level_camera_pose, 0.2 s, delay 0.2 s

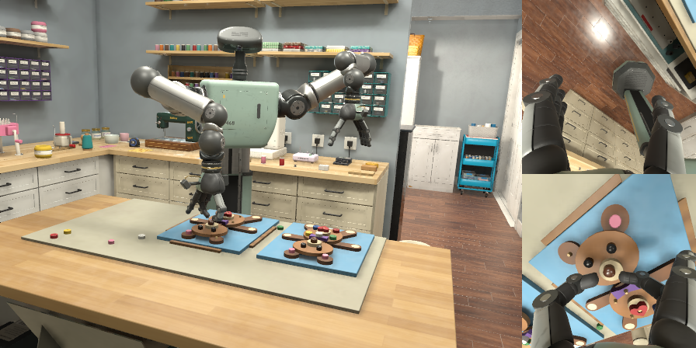R -135 396 1271, 1 100 -1, -62 1 78, 26, tips 0 -23 128, 23 97 134, 0 21 130, -23 98 133. L 342 190 1663, 0 100 0, -95 0 -31, 126, tips 0 76 145, 23 -74 147, 0 -74 147, -23 -74 147. Base. Camera 1324, 1 19 98, 100 -4 0
R466599568501600499438501578026t500500500i500500500m500500500r500500500 L586548666500600500405500469126t500500500i500500500m500500500r500500500 B500500500

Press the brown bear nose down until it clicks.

R466598568501600499438501578026i500505495r500504496
